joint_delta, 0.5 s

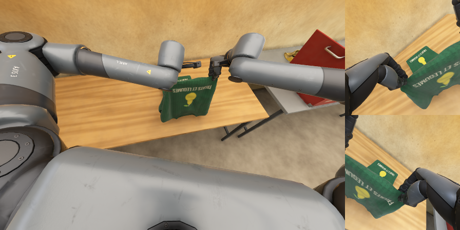R joints 73 71 -80 122 55 -55 60, 576 -117 376, -3 -1 -100, 94 33 -3, 2, tips 13 35 123, 24 53 126, 6 55 126, -13 47 120. L joints 74 59 -80 130 48 -91 109, 514 78 378, -3 -1 -100, -94 -33 3, 0, tips 14 -39 123, 24 -50 125, 6 -52 125, -13 -47 121. Torso joints 856. Base. Head 9 62. Camera 114 10 792, 46 7 -88, 16 -99 0

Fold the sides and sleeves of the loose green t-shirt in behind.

R509567508581497489531498t510541478i498472486m500487493r501496498 L519500519550524451522500t508461478i498525487m500513492r500500500 T501 B500500500
